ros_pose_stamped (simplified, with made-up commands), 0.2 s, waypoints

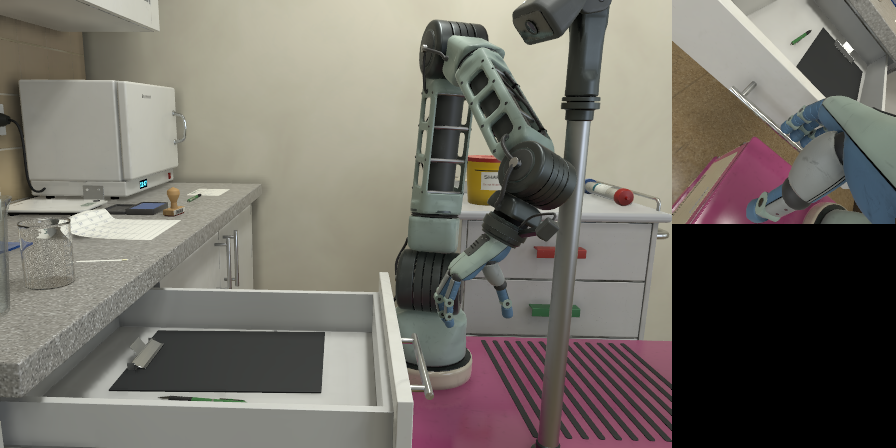R 241 279 879, -17 -1 -99, 99 1 -17, 71, tips 12 -2 105, 18 81 105, 3 81 105, -10 81 102, -23 82 89. Camera 421 1038 1166, 4 -98 -20, -100 -4 1
pose: {position: {x: 0.2408, y: 0.2790, z: 0.8789}, orientation: {x: -0.702, y: -0.707, z: 0.062, w: 0.057}}
gripper: {position: 0.0706}
thumb: {thumb_x: 0.0123, thumb_y: -0.0023, thumb_z: 0.1047}
index: {index_x: 0.0180, index_y: 0.0809, index_z: 0.1050}
middle: {middle_x: 0.0034, middle_y: 0.0809, middle_z: 0.1049}
ring: {ring_x: -0.0104, ring_y: 0.0810, ring_z: 0.1023}
little: {little_x: -0.0232, little_y: 0.0817, little_z: 0.0890}

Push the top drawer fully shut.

pose: {position: {x: 0.2344, y: 0.2768, z: 0.8304}, orientation: {x: -0.702, y: -0.707, z: 0.063, w: 0.058}}
gripper: {position: 0.0705}
thumb: {thumb_x: 0.0127, thumb_y: -0.0018, thumb_z: 0.1048}
index: {index_x: 0.0178, index_y: 0.0802, index_z: 0.1054}
ring: {ring_x: -0.0104, ring_y: 0.0811, ring_z: 0.1027}
little: {little_x: -0.0227, little_y: 0.0812, little_z: 0.0896}
